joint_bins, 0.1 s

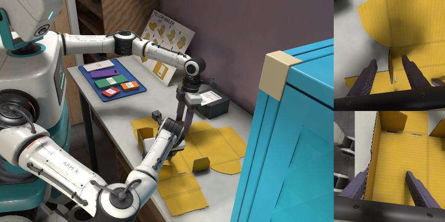R joints 65 41 -78 102 91 -67 -41, 426 -52 19, -7 50 -87, 99 11 -1, 80. L joints 85 12 -91 55 94 -91 51, 553 97 42, -14 -2 -99, 15 -99 0, 60. Torso joints 324. Base. Camera 285 -853 780, 17 81 -56, 98 -19 2

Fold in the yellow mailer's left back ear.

128 128 128 128 128 128 128 160 128 128 128 128 128 128 128 40 128 128 128 128
